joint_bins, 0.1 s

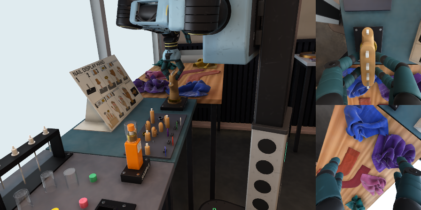R joints 95 74 -84 96 93 -101 -25, 463 -402 1117, 0 0 -100, 67 74 0, 112, tips 19 -66 131, 19 66 131, -19 66 131, -19 -66 131. L joints 94 -5 -104 89 -85 75 107, 354 -116 990, -1 -1 -100, 97 25 -1, 22, tips 19 18 130, 19 -21 130, -19 -20 131, -19 19 130. Torso joints 780. Base. Camera -177 860 1275, 51 -78 -36, -85 -52 -7

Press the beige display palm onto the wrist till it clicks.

128 128 128 128 128 128 128 255 128 128 128 128 128 128 128 128 128 128 128 128 128 128 128 128 128 128 128 18 128 143 137 128 107 144 128 106 145 128 149 145 128 128 128 128
